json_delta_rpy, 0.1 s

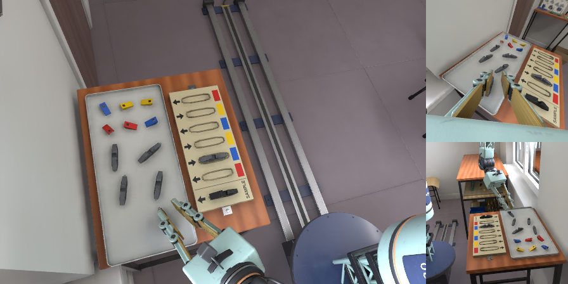R 691 -302 70, 31 -72 -62, -90 -43 5, 28. Base. Camera 729 -169 805, -22 -36 -91, -96 26 13

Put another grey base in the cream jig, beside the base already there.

{"arm": {"position": {"x": 1.9, "y": 2.5, "z": -2.2}, "rotation": {"roll": 0.1, "pitch": -0.6, "yaw": -1.1}}}
